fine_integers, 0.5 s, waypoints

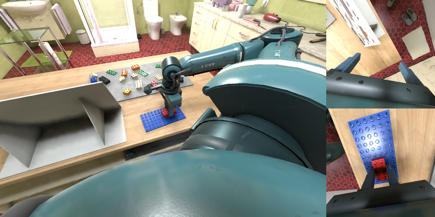R 300 -340 33, 0 1 -100, 91 -42 -1, 31. L 611 239 317, 0 0 -100, -25 97 0, 110. Base. Head -48 49. Camera 81 -58 462, 44 -48 -76, -74 -67 0
29989,-34004,3318,-26447,-16820,2,3057,61071,23856,31728,-4032,31118,7,11000,0,0,0,-8381,8615

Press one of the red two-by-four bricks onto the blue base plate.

29954,-34211,2967,-26444,-16814,3,0,61068,23851,31729,-4031,31119,9,11000,-1,5,-2,-8373,8614
